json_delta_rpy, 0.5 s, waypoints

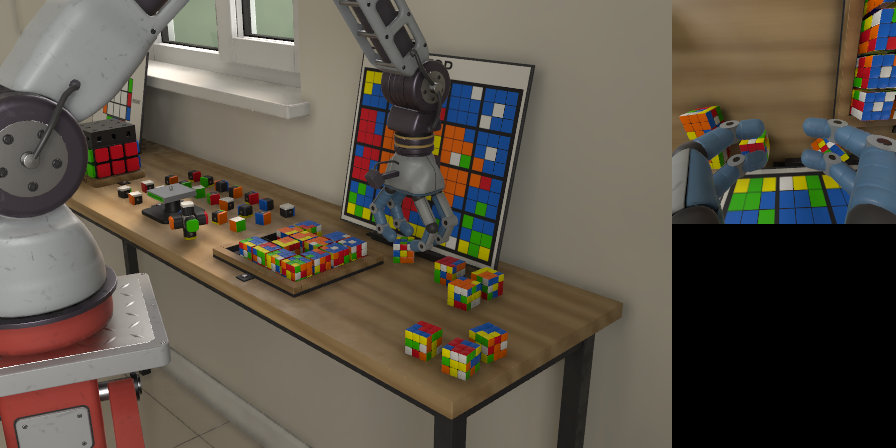R 448 -541 843, 1 1 -100, 94 34 1, 36, tips 18 -26 130, 18 26 130, -18 26 131, -18 -26 131. Base. Camera -568 -62 1286, 89 -31 -34, -34 -94 -2

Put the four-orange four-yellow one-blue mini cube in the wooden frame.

{"arm": {"position": {"x": -89.3, "y": -84.9, "z": -11.0}, "rotation": {"roll": -0.3, "pitch": 0.3, "yaw": -1.9}, "thumb": {"thumb_x": 0.0, "thumb_y": 0.9, "thumb_z": -0.1}, "index": {"index_x": 0.0, "index_y": -0.2, "index_z": 0.0}, "middle": {"middle_x": 0.0, "middle_y": 0.2, "middle_z": 0.0}, "ring": {"ring_x": 0.0, "ring_y": -0.3, "ring_z": 0.1}}}
